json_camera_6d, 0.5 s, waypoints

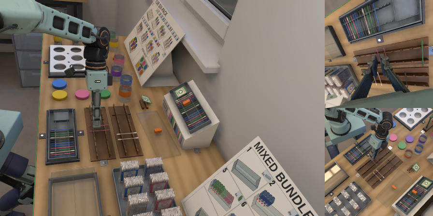R -225 44 916, -8 93 35, -33 -36 88, 11. Camera 701, 18 -76 -63
{"arm": {"position": [-0.225, 0.044, 0.916], "rotation": [-0.941, 0.046, -0.334, -0.328, -0.355, 0.875], "gripper": 0.011}}

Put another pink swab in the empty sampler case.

{"arm": {"position": [-0.215, 0.049, 0.922], "rotation": [-0.942, 0.060, -0.329, -0.328, -0.358, 0.874], "gripper": 0.011}}
